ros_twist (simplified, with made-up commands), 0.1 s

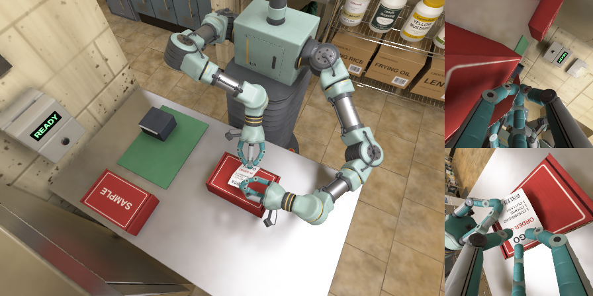R 474 166 144, 56 27 -79, -70 -35 -62, 24, tips 0 -20 146, 17 10 146, -17 10 147. L 561 193 135, 10 -95 -29, 88 -5 48, 0, tips 0 6 147, 6 -5 147, -6 -3 146. Base. Camera 827 348 985, -37 -31 -88, -55 83 -7

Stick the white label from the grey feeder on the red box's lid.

right_twist: {linear: {x: 0.011, y: 0.008, z: -0.053}, angular: {x: 0.00, y: 0.00, z: 0.00}}
right_gripper: {position: 0.024}
right_thumb: {thumb_x: 0.000, thumb_y: 0.000, thumb_z: 0.000}
right_index: {index_x: 0.000, index_y: 0.000, index_z: 0.000}
right_middle: {middle_x: 0.000, middle_y: 0.000, middle_z: 0.000}
left_twist: {linear: {x: -0.006, y: -0.004, z: -0.011}, angular: {x: 0.00, y: 0.00, z: 0.00}}
left_gripper: {position: 0.000}
left_thumb: {thumb_x: 0.000, thumb_y: 0.000, thumb_z: 0.000}
left_index: {index_x: 0.000, index_y: 0.000, index_z: 0.000}
left_middle: {middle_x: 0.000, middle_y: 0.000, middle_z: 0.000}
cmd_vel: {linear: {x: 0.000, y: 0.000}, angular: {z: 0.00}}
